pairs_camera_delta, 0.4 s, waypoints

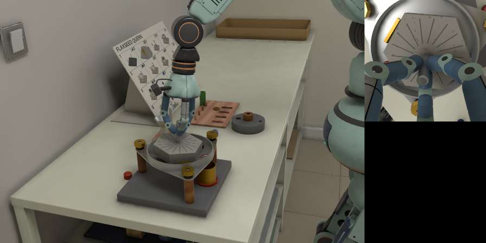R -10 20 1107, -9 95 29, -28 -30 91, 6, tips 0 -11 146, 8 5 146, -10 6 146. Base. Camera 647, -5 -91 -41

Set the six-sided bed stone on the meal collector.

position x=+1 y=-10 z=-5 rotation rx=-0.3 ry=+0.2 rz=+0.3 grip=+2 thumb thumb_x=+0 thumb_y=+18 thumb_z=-10 index index_x=-22 index_y=-13 index_z=-17 middle middle_x=+23 middle_y=-13 middle_z=-17 | base forward=+0 left=+0 turn_left=+0.0
